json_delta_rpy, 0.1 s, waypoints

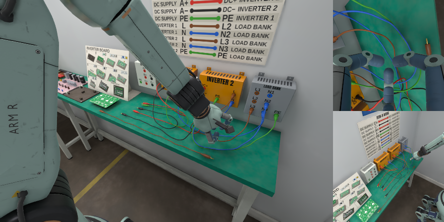R 443 -180 116, 50 -28 -82, -47 70 -53, 16, tips 0 -17 133, 14 8 132, -14 8 133. Camera -2 -275 519, 66 47 -58, 55 -84 -6

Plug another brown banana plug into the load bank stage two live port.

{"arm": {"position": {"x": -35.1, "y": 34.3, "z": -40.8}, "rotation": {"roll": -6.0, "pitch": 5.2, "yaw": -15.3}, "thumb": {"thumb_x": 0.0, "thumb_y": 0.0, "thumb_z": 0.8}, "index": {"index_x": 0.8, "index_y": -0.1, "index_z": -0.1}, "middle": {"middle_x": 0.1, "middle_y": 0.0, "middle_z": 0.1}}}
